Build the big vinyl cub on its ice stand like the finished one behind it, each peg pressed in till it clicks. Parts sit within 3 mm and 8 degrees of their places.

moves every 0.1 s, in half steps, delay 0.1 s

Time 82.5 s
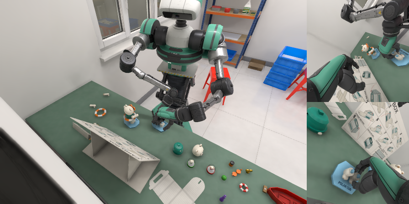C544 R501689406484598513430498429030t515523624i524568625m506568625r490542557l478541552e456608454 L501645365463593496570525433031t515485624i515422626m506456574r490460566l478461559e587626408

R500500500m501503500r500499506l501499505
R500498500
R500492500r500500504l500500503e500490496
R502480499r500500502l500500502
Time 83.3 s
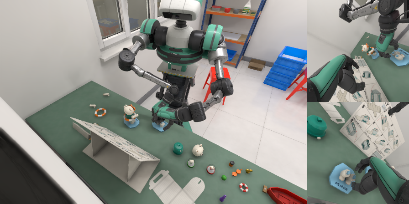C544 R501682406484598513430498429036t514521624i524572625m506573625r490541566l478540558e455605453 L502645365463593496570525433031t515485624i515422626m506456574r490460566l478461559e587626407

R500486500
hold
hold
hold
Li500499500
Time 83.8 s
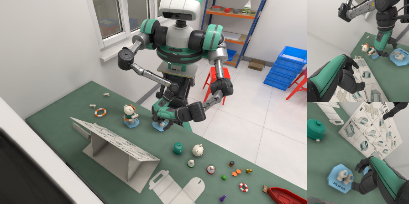C544 R501679406484598513430498429036t514521624i524572625m506573625r490541566l479540559e455603453 L502645365463593496570525433031t515485624i515422626m506456574r490460566l478461559e587626407

Lt500503501i500495501m499500506
Lt500512501i503486501m499495525
Lt500521500i505479500m499472544
Lt500523498i506479498m498449544
Li506486497m498450526
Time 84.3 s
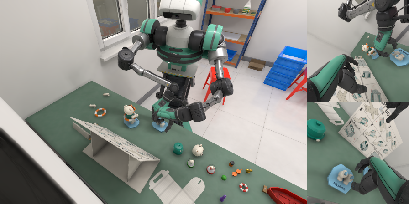C544 R501679406484598513430498429036t514521624i524572625m506573625r490541566l479540559e455603453 L501645365463593496570525433063t515501625i519403627m503443610r490460566l478461559e587626407

Lm503462507
hold
hold
R496490500500492500500 L515508499498500496500t500498501i500502500m501503499
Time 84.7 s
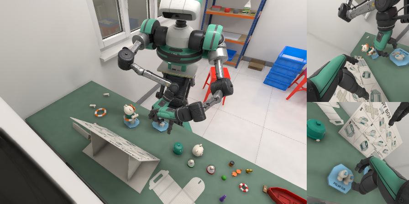C544 R501679406484598513430498429036t514521624i524572625m506573625r490541566l479540559e455603453 L501645365463593496570525433096t515512623i523397625m506395626r490460566l478461559e587626407

R488478499497480499500 L534522496494500492500t500492501i500507500m501511500
R479458498493464499500e452452520 L568540492488498486500t500489501i500509500m500512500
R471444497490450498500 L591554489483498480500t500496501i500498499m500501500
R467432497487440497500 L602568488482498478500t501490502i500499500m500502500r500500498l501500499
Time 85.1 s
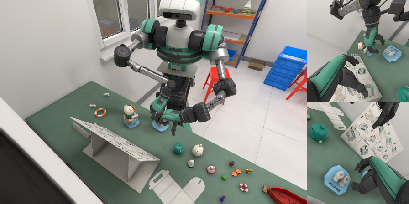C544 R498674405482598507443496418036t514521624i524572625m507573625r490541566l479540559e450599455 L511651363469595491572517433083t514504624i523406626m506405625r490460566l478461559e591627408

R463428499487436497500 L594582490485498479500t500501500i500502499m500502500r500499500l501500501
R462426497487434497500e418436582 L570594491490498485500t500502499i500503500r500499500
R460428496487434497500 L542594494493498490500t500503498i500502499r500500501l500500501
R461428495487434497500 L519574497t500498499i500501500m500501500
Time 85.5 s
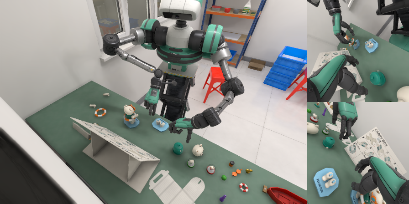C544 R491660404484598491485488402036t514521624i524572625m507573625r490541566l479540559e434586468 L528667361481596481574501432082t515503625i523406626m506407625r490459566l479461560e604631413

R460430496487436497500 L506546499
R460428496487436497500e452462608 L498520501t500495501i500503501m500503500
R461432495489438497500e469458592 L498510501t500486501i500508500m500507499r500500497l500500498
R468442494489446497500e485456568 Lt500499500i501500500m500499500r500500499l501500500
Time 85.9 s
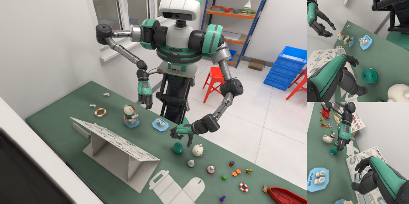C544 R483645402492597476528480406036t514521624i524572625m507573625r490541566l479540559e421578489 L529676361483596480574499433075t515498625i523408626m506409625r490460566l479461560e605633415

R475454495491458496500 Lt500503499m500497500r500500501l500500501
R480464497494466496500 Lr500500501l500500501
R479462495495468498500e510454520 Lm500499500
R478464493493472499500e503478519
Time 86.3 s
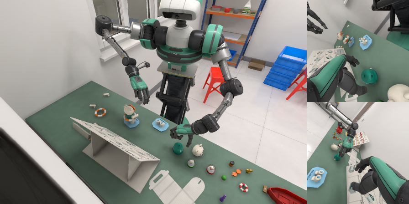C544 R479636401502595470554474420036t514521624i524572625m507573625r490541566l479540559e420569500 L529677361483596480574499433076t515498624i524408626m506407625r490460566l479461560e605633415

R481468494493474499500e489520519
R485472497496474500500e481552519
R486474498496472500500
R486474498495472498500
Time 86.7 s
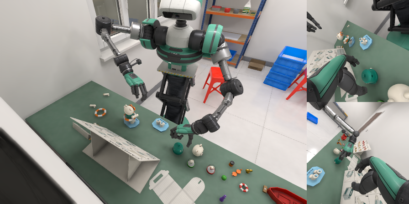C544 R476630400507594467567471432036t514521624i524572625m507573625r490541566l479540559e419570504 L529676361483596480574499433076t515499624i524408626m506407625r490460566l479461560e605633415

R485472497495474498500
R490478498496480500500
R496488500497490499500
hold
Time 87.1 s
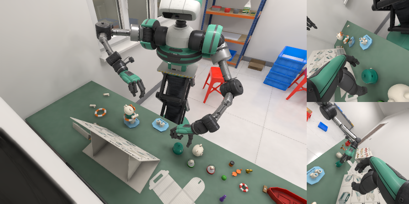C544 R473625400513593465577468445036t514521624i524572625m507573625r490541566l479540559e417578505 L529676361483596480574499433076t515499624i524408626m506407625r490460566l479461560e605634415

hold
hold
L500508500502502499500
L499516498
L495532496504502498500
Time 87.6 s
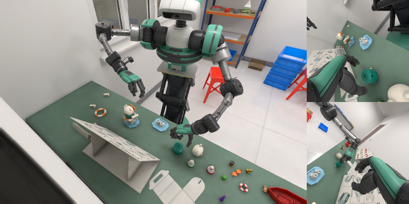C544 R473625400514593465577468445036t514521624i524572625m507573625r490541566l479540559e416579506 L529677361483596480574499432076t515499624i524408626m506407625r490460566l479461560e605634415

L495542494
L495548496
L495546496
L496536497
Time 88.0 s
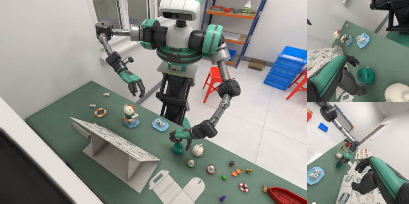C544 R473625400514593465577468445036t514521624i524572625m507573625r490541566l479540559e416579506 L529684360483597482573500432076t515499624i524408626m506407625r490460566l479461560e601635415

L499522498
L500510500
hold
hold
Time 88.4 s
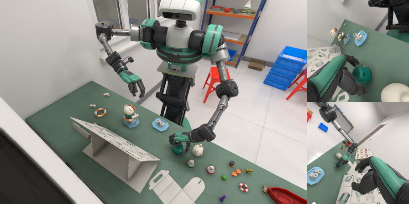C544 R473625400514593465577468445036t514521624i524572625m507573625r490541566l479540559e416579506 L528690360483597482573500432076t515499624i524408626m506407625r490460566l479461560e599636415

hold
Lt500494500i500503500m500505500
hold
Lt500494500i500503500m500505500
Lt500495500i500503500m500505500
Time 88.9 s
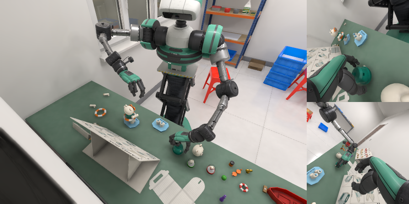C544 R473625400514593465577468445036t514521624i524572625m507573625r490541566l479540559e416579506 L528690360483597482573500432069t515495624i524410626m506411625r490460566l479461560e599636415

Lt500495500i500503500m500505500
Lt500495500i500504500m500505500
Lt500495500i500504500m500505500
Lt500496500i500504500m500505500
